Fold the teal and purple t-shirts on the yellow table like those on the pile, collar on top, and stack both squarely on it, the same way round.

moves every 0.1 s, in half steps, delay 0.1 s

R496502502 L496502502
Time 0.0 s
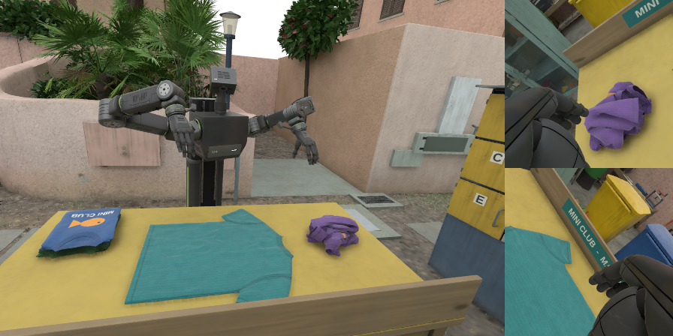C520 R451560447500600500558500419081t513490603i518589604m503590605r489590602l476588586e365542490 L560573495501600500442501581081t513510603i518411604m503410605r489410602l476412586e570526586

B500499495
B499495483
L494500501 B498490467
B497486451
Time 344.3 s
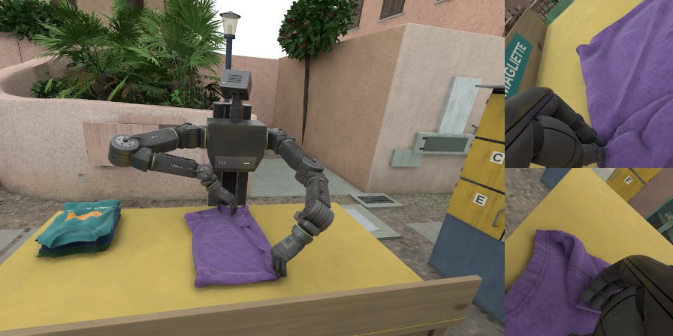C520 R484633480502600500600498495036t513515604i518564605m504563605r490564602l477565592e388569464 L532631396498600500591501542000t513466605i517457606m504460606r490462602l477460592e561579478

L500494510498496499500
L502490510498492499500
L502488510500492500500
L502488507500490500500
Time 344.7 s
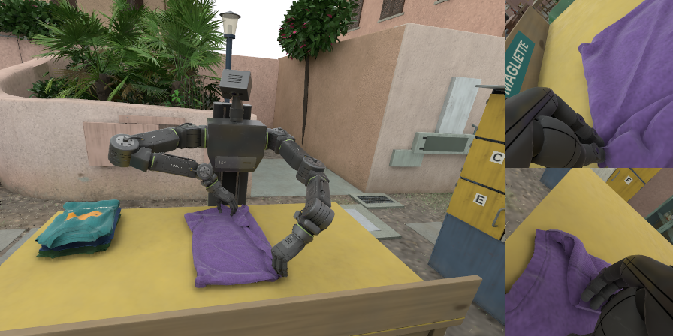C520 R484633480502600500600498495036t513515604i518564605m504563605r490564602l477565592e388569464 L532631396499600500590501544000t513466605i517457606m504460606r490462602l477460592e562579479

L502488507500490500500
L501488506498488499500
L501488506498488499500
L502486504498488499500
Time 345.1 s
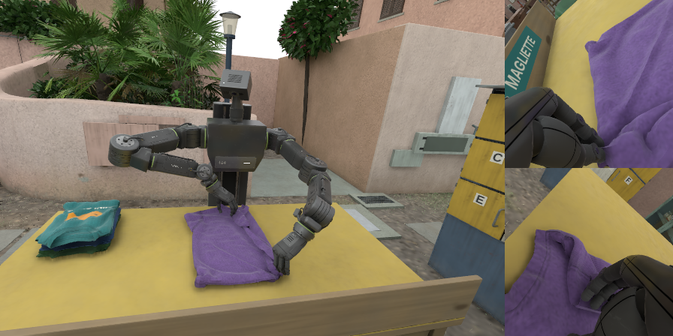C520 R484633480502600500600498495036t513515604i518564605m504563605r490564602l477565592e388569464 L533629396499600499587501549000t513466605i517457606m504461606r490462602l477460592e564578480

L502486504498488499500
L500486503500486500500
L500486503500486500500
L499486502500486500500e489494494
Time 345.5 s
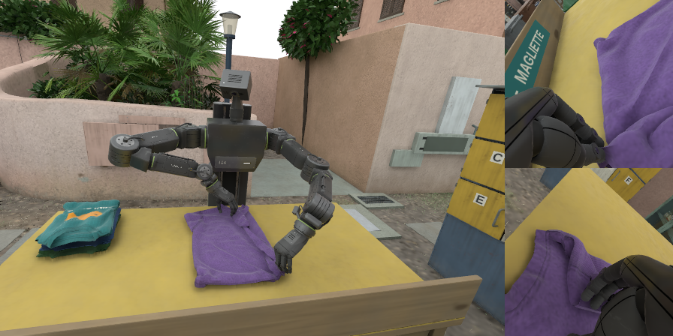C520 R484633480502600500600498495036t513515604i518564605m504563605r490564602l477565592e388569464 L534627395499600499583501555000t513466605i517457606m504461606r490462602l477460592e567577480

L497486500498486499500e491492495
L496486499498486499500
L496488499500486500500
L493492499500486500500
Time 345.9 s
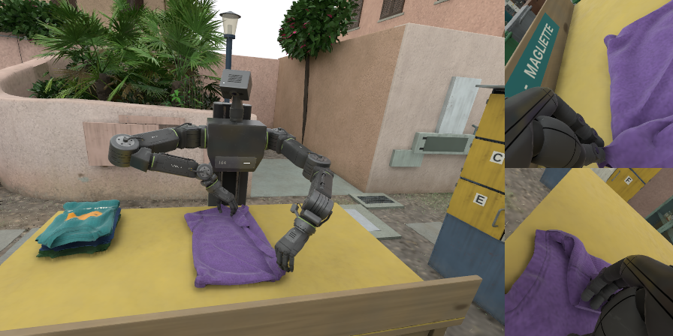C520 R484633480502600500600498495036t513515604i518564605m504563605r490564602l477565592e388569464 L534625394499600499579502561000t513466605i517457606m504461606r490462602l477460592e568575481

L492494501500486500500
L489498501498486499500
L487498500498488499500
L484500500500488500500
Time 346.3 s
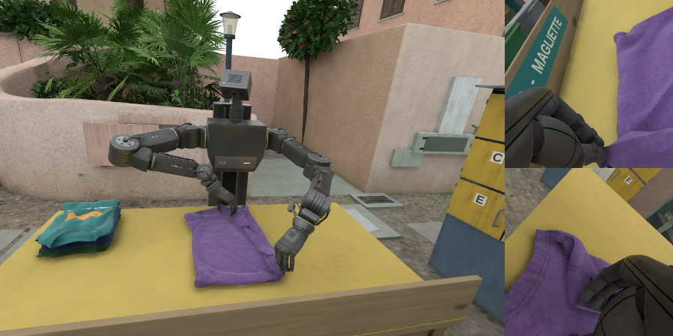C520 R484633480502600500600498495036t513515604i518564605m504563605r490564602l477565592e388569464 L533624393499600499575502567000t513466605i517457606m504461606r490462602l477460592e568574481

L483500499500488500500
L483500499500490500500
L481500498498490499500
L483500499498492499500
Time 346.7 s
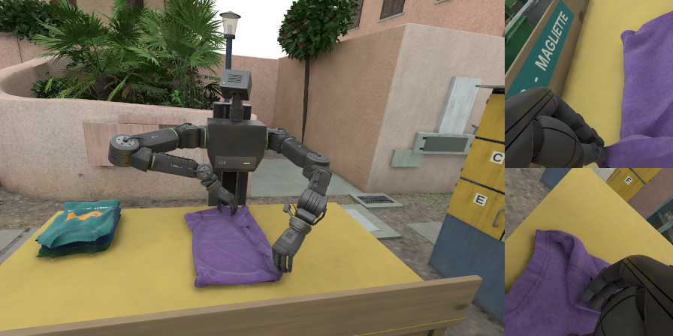C520 R484633480502600500600498495036t513515604i518564605m504563605r490564602l477565592e388569464 L531624391499600499570502571000t513466605i517457606m504461606r490462602l477460592e567574480

L484500500498492499500
L487500503
hold
hold
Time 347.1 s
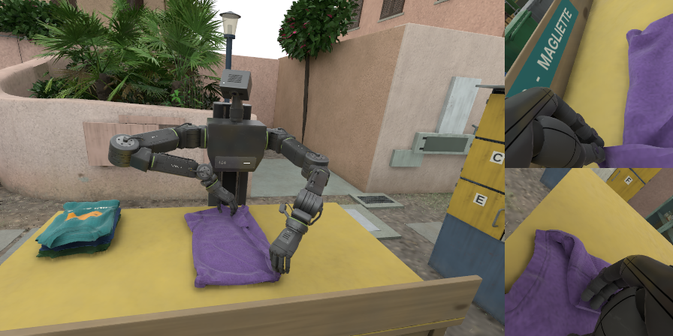C520 R484633480502600500600498495036t513515604i518564605m504563605r490564602l477565592e388569464 L529625390499600498568502574000t513466605i517457606m504461606r490462602l477460592e566574479

hold
L491502505500498500500
L485504503500496500500
L479510501502494501500
L475512502502492501500
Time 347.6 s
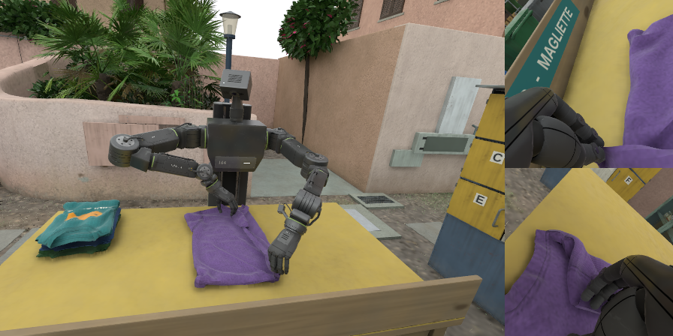C520 R484633480502600500600498495036t513515604i518564605m504563605r490564602l477565592e388569464 L528625390499600498567502574000t513466605i517457606m504461606r490462602l477460592e565574479

L472516503500492500500
L473518504500492500500
L475520505500492500500
L476522507
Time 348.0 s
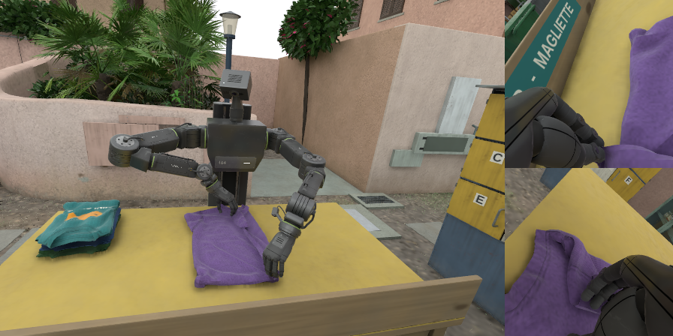C520 R484633480502600500600498495036t513515604i518564605m504563605r490564602l477565592e388569464 L524628389499600499564502577000t513466605i517457606m504461606r490462602l477460592e563575478

L481520508500494500500
L485518509i498518491
L491512508498496499500
hold
